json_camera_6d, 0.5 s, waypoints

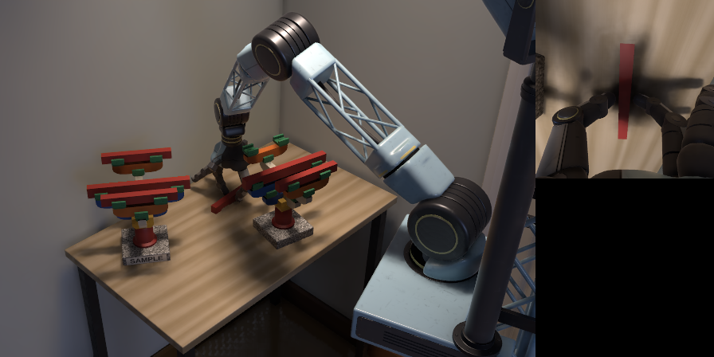R -107 40 2078, -2 83 56, -79 -36 50, 29, tips 0 -28 175, 30 123 159, 0 25 178, -30 122 160. Camera 1226, 1 -83 -56
{"arm": {"position": [-0.107, 0.040, 2.078], "rotation": [-0.615, 0.432, -0.660, -0.789, -0.360, 0.498], "gripper": 0.029, "thumb": [0.000, -0.028, 0.175], "index": [0.030, 0.123, 0.159], "middle": [0.000, 0.025, 0.178], "ring": [-0.030, 0.122, 0.160]}}

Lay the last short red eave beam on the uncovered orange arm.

{"arm": {"position": [-0.108, 0.042, 2.079], "rotation": [-0.614, 0.432, -0.660, -0.789, -0.361, 0.497], "gripper": 0.016, "thumb": [0.000, -0.020, 0.175], "index": [0.030, 0.125, 0.156], "middle": [0.000, 0.017, 0.178], "ring": [-0.030, 0.125, 0.157]}}
